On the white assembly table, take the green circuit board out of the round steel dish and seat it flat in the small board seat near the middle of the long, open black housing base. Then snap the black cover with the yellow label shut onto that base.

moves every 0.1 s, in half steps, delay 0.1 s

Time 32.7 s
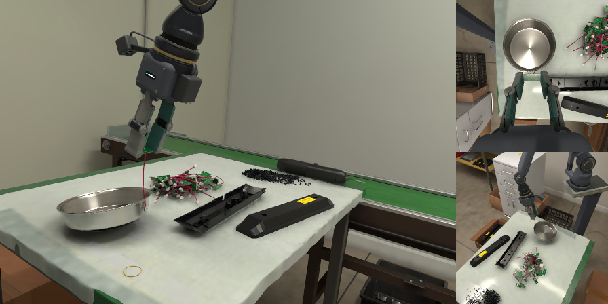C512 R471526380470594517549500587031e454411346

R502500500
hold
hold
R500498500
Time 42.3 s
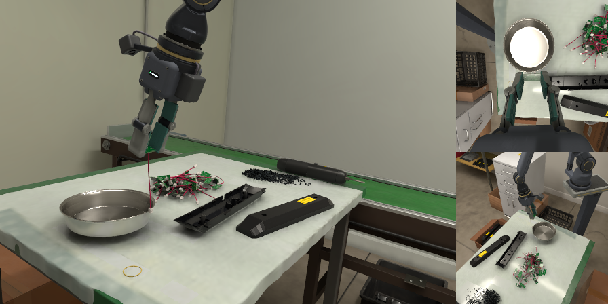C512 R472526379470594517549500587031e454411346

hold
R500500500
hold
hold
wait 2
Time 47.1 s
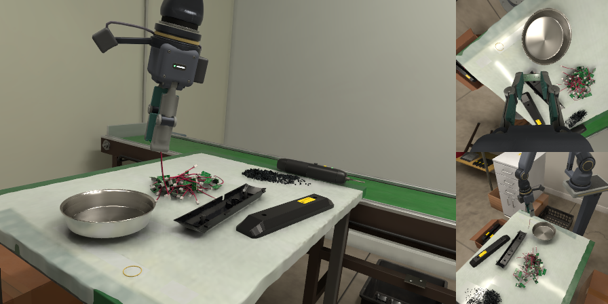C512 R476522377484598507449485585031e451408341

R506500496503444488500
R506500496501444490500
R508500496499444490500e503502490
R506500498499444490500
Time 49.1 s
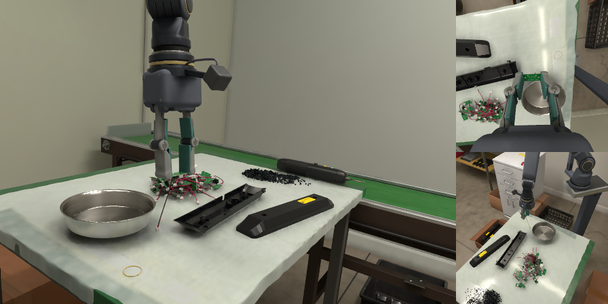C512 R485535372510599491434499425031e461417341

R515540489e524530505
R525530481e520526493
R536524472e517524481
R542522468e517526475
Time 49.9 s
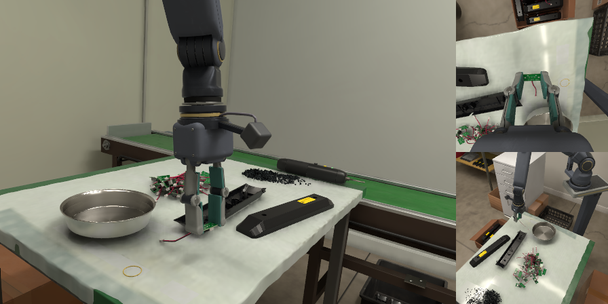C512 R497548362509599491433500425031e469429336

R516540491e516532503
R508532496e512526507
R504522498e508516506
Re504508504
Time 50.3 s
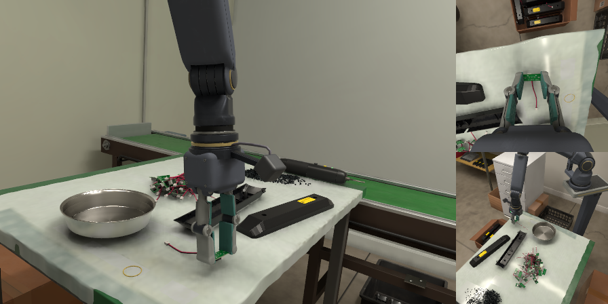C512 R501557359510599491433500425031e472436335

R500502500
hold
hold
R500488500
R500474502
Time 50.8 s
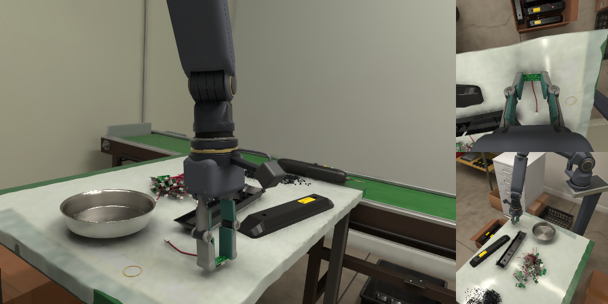C512 R501558359510599491433500425031e473437336

R500452506
R501436514500498500500
R506440538500496502500
R508456566502494504500
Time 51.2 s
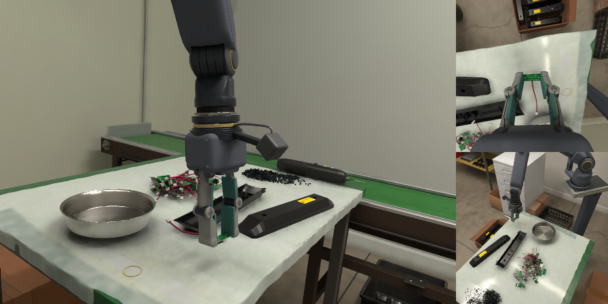C512 R502546362510599491434500425031e468428334

R511478588504490506500
R512494599504488508500
R512500601504488506500
R512500601504488506500e518542543
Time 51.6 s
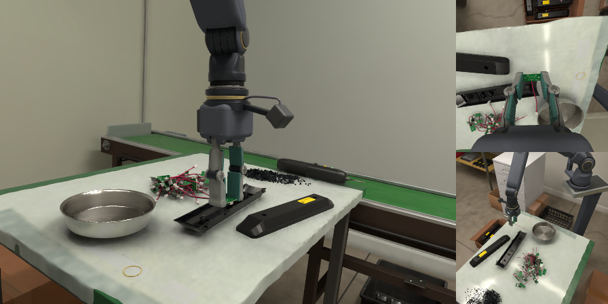C512 R504542379506600494439499421031e470431340

R512500599504488506500
R512502599506490506500
R512504597506490504500
R511506590506490504500
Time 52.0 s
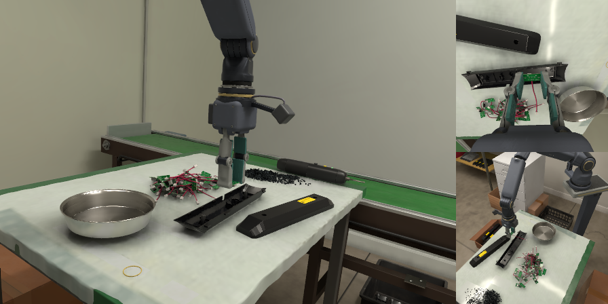C512 R506542404501600498447499415031e474444354

R508518570
R507530548502498500500
R504530530
R503520516
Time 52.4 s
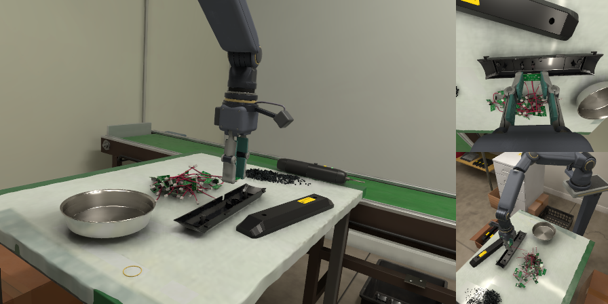C512 R508547417500600500450499413031e474453363

R502508506
hold
R500500500
hold
hold
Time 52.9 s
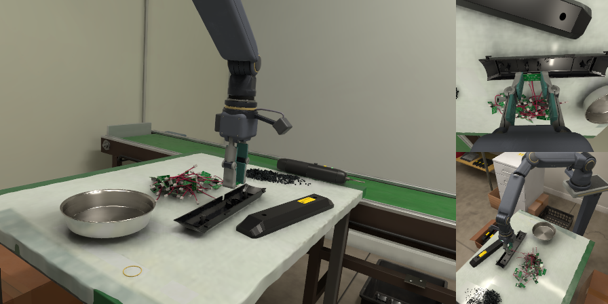C512 R508549419500600500450500413031e474454364

R498500496502500504500
R496500492505500510500
R493502484509500516500
R491504478513500521500
R488504473513500525500
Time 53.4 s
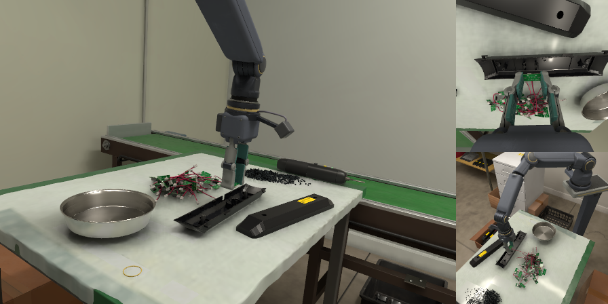C512 R507549416492600505450500413031e477456358

R486504471516500527500
R486504471518500529500
R488504471518500529500
R486504471516500529500
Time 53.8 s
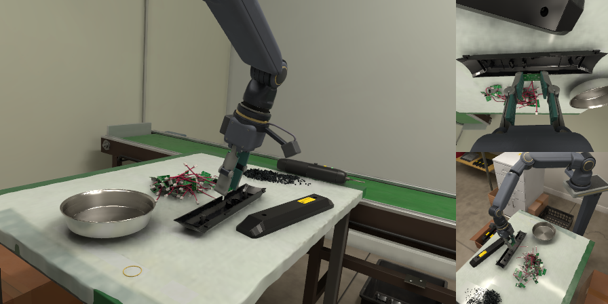C512 R504550410471594517450500413031e479463347

R486504471516500527500
R488512473513498523500
R489522477509500518500
R491530482505500510500
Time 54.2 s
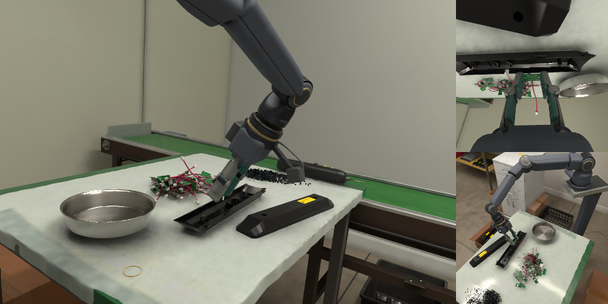C512 R501552404454585526451500413031e480472341

R493534484
R489522483
R487508477
R480500465e499490454
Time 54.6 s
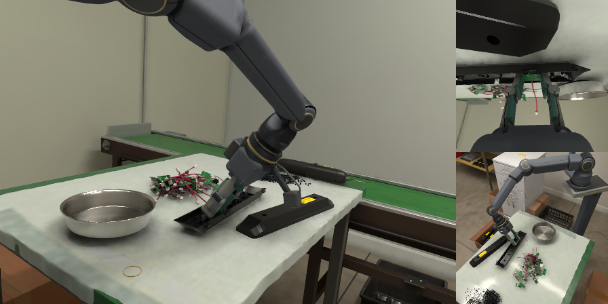C512 R500557401451583528451500413031e480475339

R473500455
R473498453
R473500451
R471500452
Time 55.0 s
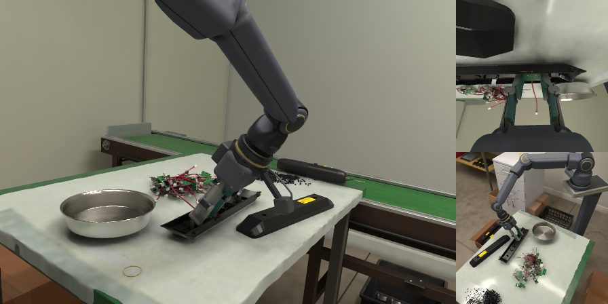C512 R494557391452583528451500413031e479470326

R471500450
R473500451500500502500
R475500455
R480500465
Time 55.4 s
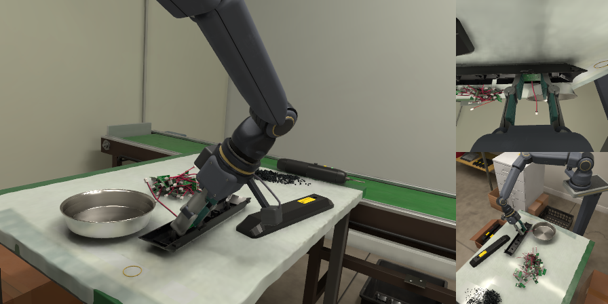C512 R488557380452583528450500413031e476467316

R487500479
R495500490
R500500496
hold
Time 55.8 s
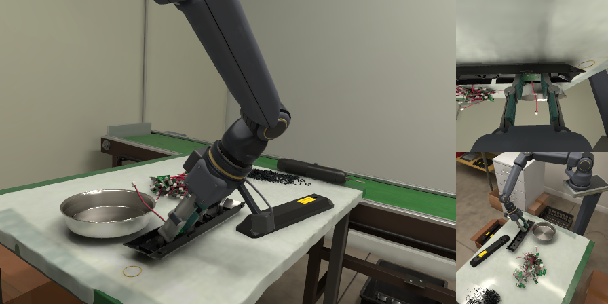C512 R486557376451583528451500413031e475466313

hold
R500490502500500498500
R502478506498500496500
R505466512496500494500
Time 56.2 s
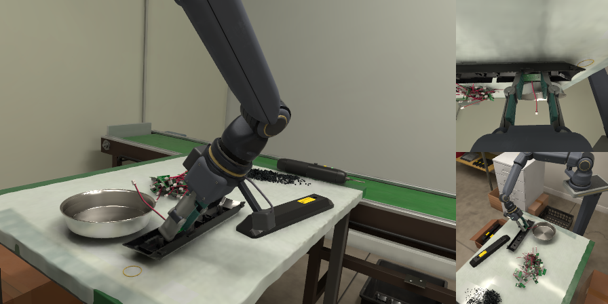C512 R486556376452583527450500413031e475465313

R507460518493500490500
R511470523491500484500
R516488527489500479500
R516498529487500475500
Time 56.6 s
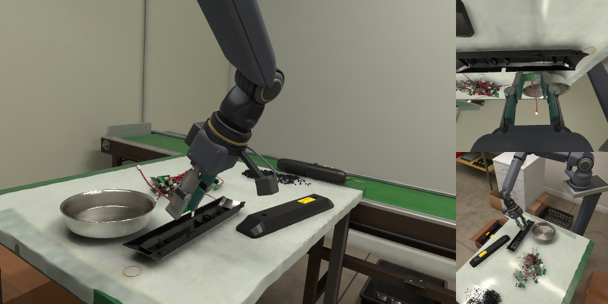C512 R488549381463590521451500413031e475454319

R514500529484500473500
R514500531484500473500
R516500529485500475500
R516500527485500475500
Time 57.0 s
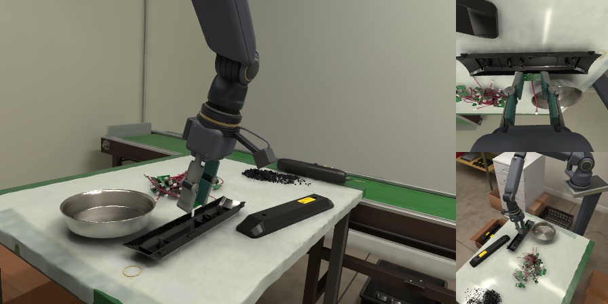C512 R491549387479597512451500413031e476447328

R514498527487500477500
R511498523489500481500
R509500518491500484500
R505500512495500490500
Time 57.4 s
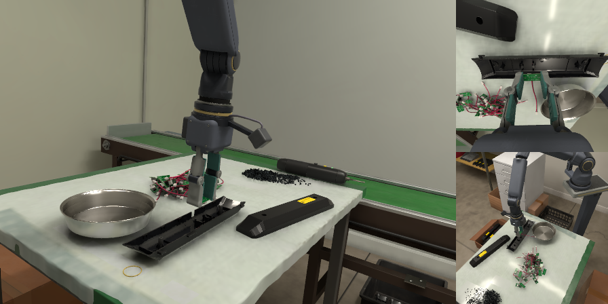C512 R494549392495600502450500413031e474440342

R504498508498500494500
hold
hold
hold
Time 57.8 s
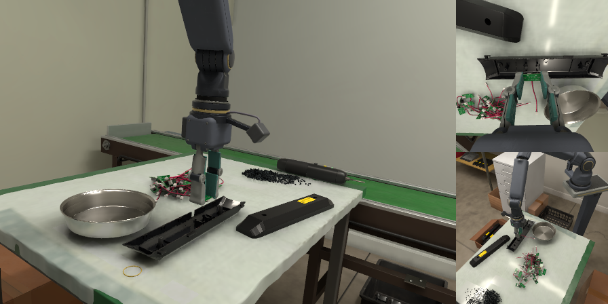C512 R494548394499600500450500413031e473438346

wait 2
R500512500e504512500
R500524500500502500500e508520504
R500530500e508522508
R500530502500502500500e507520510
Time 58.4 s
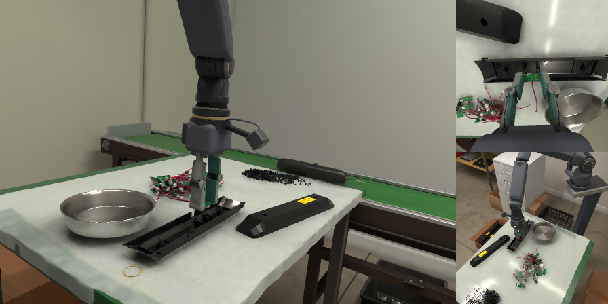C512 R495553394499600500449500414031e475442346

R500524502500502500500e504516508
R502516500e502510506
Re502506502
hold
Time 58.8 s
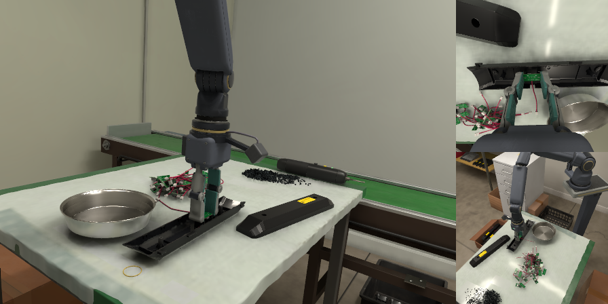C512 R495557394499600500449500414031e475444348

hold
R500500500500500500510
R500500500500500500507
hold
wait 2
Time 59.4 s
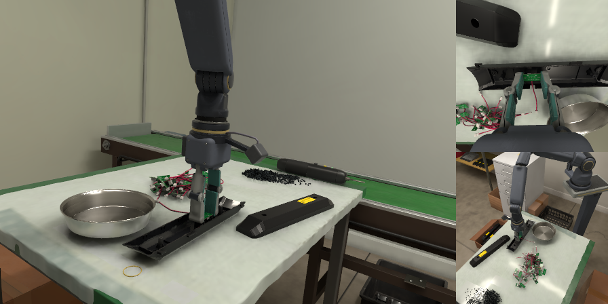C512 R495557394499600500449500414037e475444348

hold
hold
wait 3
R500488500
R500472500
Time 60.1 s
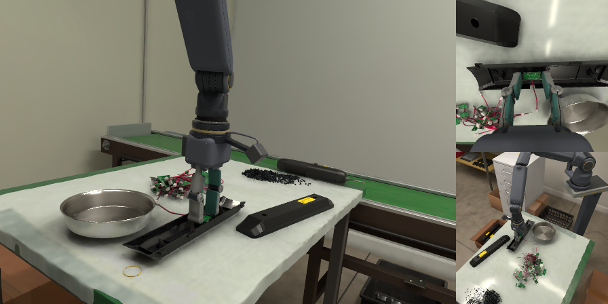C512 R495556394499600500449500414038e475444347

R500450500
R502434502500504500526
R514436507500518498500
R529452512502536498500
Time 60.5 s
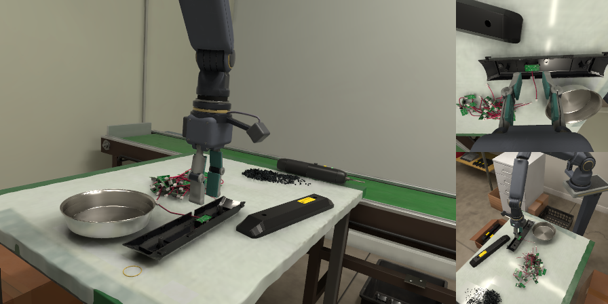C512 R495546394499600500448500415038e473437345

R539474518504550498500
R545494519504556498500
R547502519504558498500e507520518
R547502519504560498500
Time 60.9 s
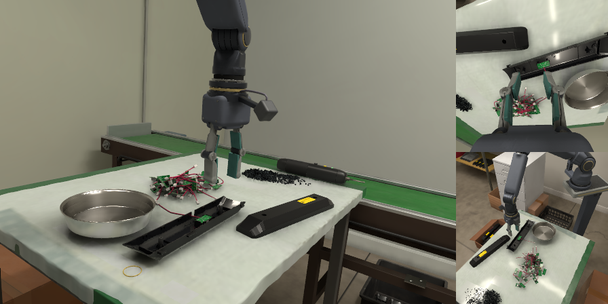C512 R504540398502600502419503442049e472436348

R547502519506560498500
R547502521506560498500
R549502519506560498500
R547502519508560500500
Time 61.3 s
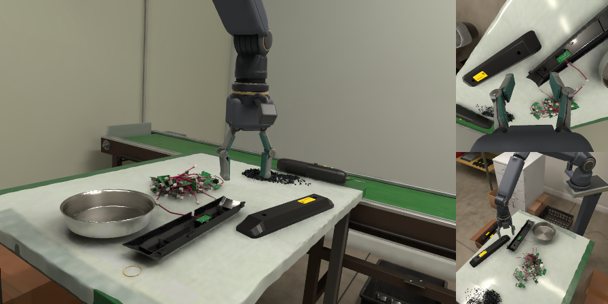C512 R515540403505600505401505485064e473441354

R547500519508560500500
R547500519508558500500
R547500521508558500500
R547502519508558500500
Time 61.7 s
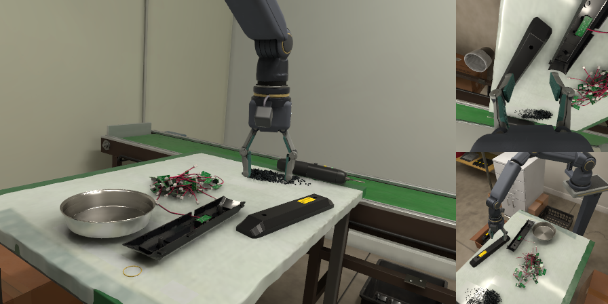C512 R524540406507599508403505525064e474445358

R545504519508558500500
R543508516508554500500
R531522512506538500500
R517534509504522500500
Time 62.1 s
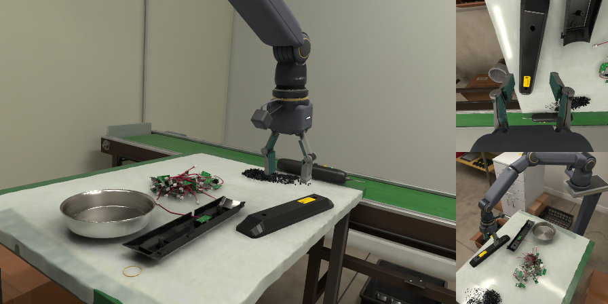C512 R535542411511599510426501567064e475455365

R508534504502510500500
R504524502
R500512500
hold
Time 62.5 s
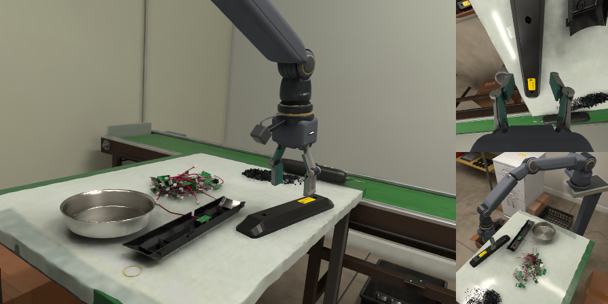C512 R536548412511599511430500572064e475460366

hold
hold
R502512500
R504528500
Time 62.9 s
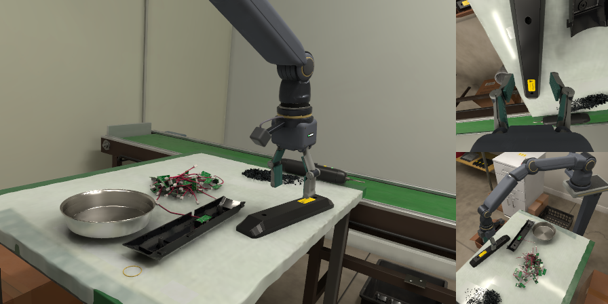C512 R536549411511599511430500572064e475461366

R502542498500502500500
R500548498
R500540500
R500526500
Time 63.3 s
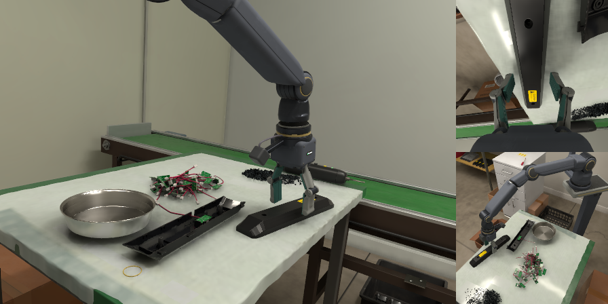C512 R537558411511599510431500572064e475469368

R500512500
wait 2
R500500500500500500460
R500500500500500500460
R500500500500500500460
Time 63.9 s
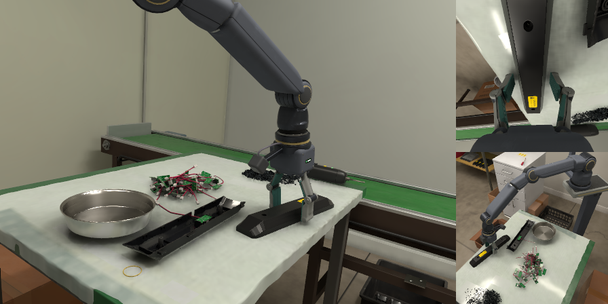C512 R537560411511599510431500572064e475470368

hold
hold
R500500500500500500460
R500500500500500500460
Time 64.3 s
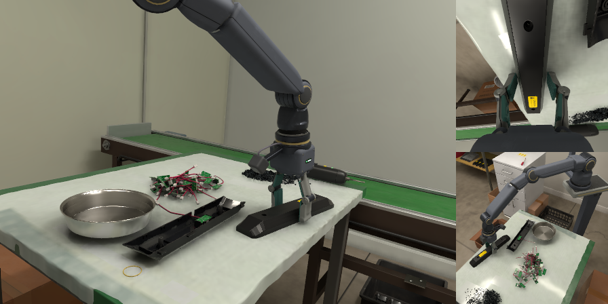C512 R537560411511599510431500572049e475470368

R500500500500500500490
R500500500500500500490
R500500500500500500490
hold
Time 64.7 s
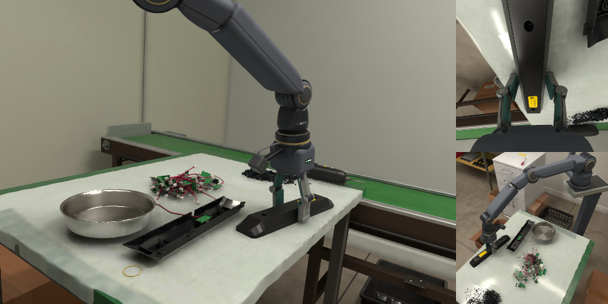C512 R537560411511599510431500572049e475470368

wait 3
R500488500
R500474500
R498454498
R490440495500498500500e503438476
R465456482500494500500e502422464
